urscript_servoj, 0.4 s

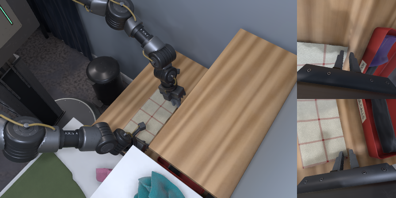R joints 76 0 -124 48 -26 8 -112, 679 -5 826, 30 39 -87, 95 -19 24, 18. L joints 70 14 -93 36 -49 -9 8, 724 233 825, 34 -7 -94, 92 -18 35, 18. Torso joints 824. Base. Camera 858 -269 1842, -23 41 -88, 90 44 -3
servoj([1.3212, 0.0032, -2.1556, 0.8333, -0.4456, 0.1351, -1.9614]) # right
rq_move(214) # right
servoj([1.2145, 0.2479, -1.6207, 0.6345, -0.8588, -0.1486, 0.1421]) # left
rq_move(213) # left
set_torso([0.824])
set_base([0.000, 0.000, 0.0000])

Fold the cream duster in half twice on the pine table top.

servoj([1.3363, 0.0020, -2.1579, 0.8260, -0.4421, 0.1292, -1.9688]) # right
rq_move(212) # right
servoj([1.2231, 0.2508, -1.6150, 0.6427, -0.8306, -0.1604, 0.1366]) # left
rq_move(212) # left
set_base([0.000, 0.000, 0.0001])
